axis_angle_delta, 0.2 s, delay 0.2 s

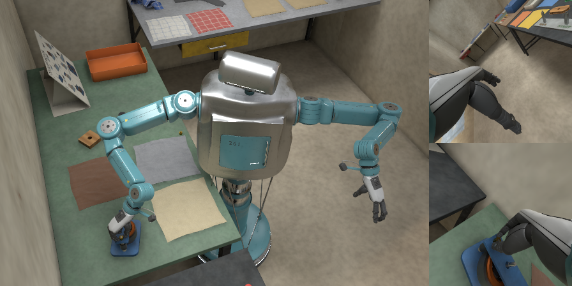R 466 -455 115, 1 0 -100, 51 -86 0, 3, tips 15 36 125, 15 64 126, 6 43 74. L 400 430 282, 0 0 -100, -88 -47 0, 96, tips 15 12 123, 21 -106 124, 4 -106 125. Base. Camera 1261 -132 1512, -68 1 -73, -3 100 3

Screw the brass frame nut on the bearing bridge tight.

right position: 0.0 -0.2 -0.3; rotation: -0.31 0.24 -0.92 0.2; gripper: 0.0; thumb: 0.2 1.3 -0.5; index: 0.2 -1.4 -0.4; middle: 0.0 0.0 -0.6
left position: 0.0 0.0 0.0
base: 0.0 0.0 0.0
